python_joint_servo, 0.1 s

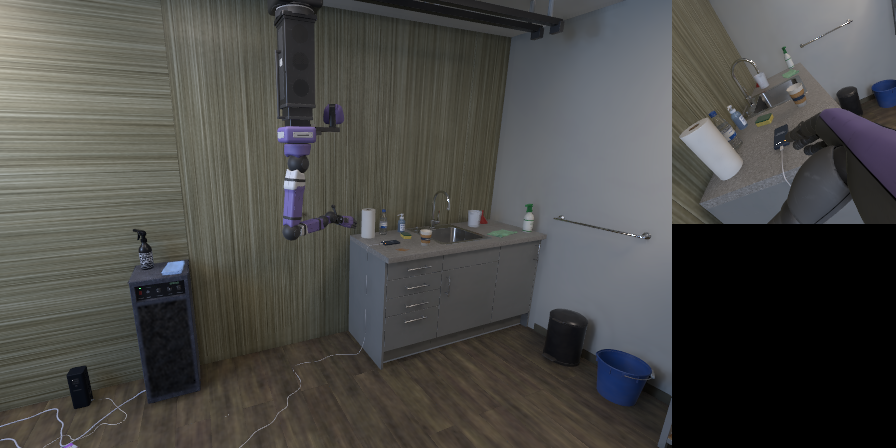R joints -26 -16 116 -2 -31 74, 414 252 235, 34 83 -44, 92 -38 -1, 93, tips 15 -10 121, 21 103 119, 4 105 123, -13 106 119, -28 102 98. Torso joints 523. Base. Camera -531 -1739 772, 39 89 -24, 92 -40 0
arm.servo_j([-0.458, -0.271, 2.029, -0.030, -0.547, 1.299])
arm.gripper.move(0.093)
arm.move_thumb(0.015, -0.010, 0.121)
arm.move_index(0.021, 0.103, 0.119)
arm.move_middle(0.004, 0.105, 0.123)
arm.move_ring(-0.013, 0.106, 0.119)
arm.move_little(-0.028, 0.102, 0.098)
torso.move(0.523)
base.move(0.000, 0.000, 0.000)

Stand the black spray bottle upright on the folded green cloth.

arm.servo_j([-0.459, -0.269, 2.029, -0.029, -0.547, 1.300])
arm.move_index(0.021, 0.104, 0.119)
arm.move_middle(0.004, 0.106, 0.123)
base.move(-0.007, 0.000, 0.000)
